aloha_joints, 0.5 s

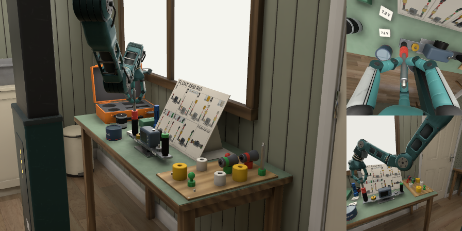R joints -50 30 86 15 -79 159, 387 413 191, 0 -1 -100, -29 -96 1, 8, tips 0 -13 151, 10 6 151, -10 6 150. Torso joints 731. Base. Camera -346 -1297 635, 46 85 -27, 88 -48 0
[-0.879, 0.518, 1.507, 0.257, -1.381, 2.775, 0.06, 0.000, -0.013, 0.151, 0.010, 0.006, 0.151, -0.010, 0.006, 0.150, 0.731, 0.000, 0.000, 0.000]

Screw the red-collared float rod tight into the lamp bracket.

[-0.823, 0.576, 1.404, 0.528, -1.516, 2.334, 0.08, 0.000, -0.016, 0.151, 0.012, 0.008, 0.151, -0.012, 0.008, 0.150, 0.731, 0.000, 0.000, 0.000]
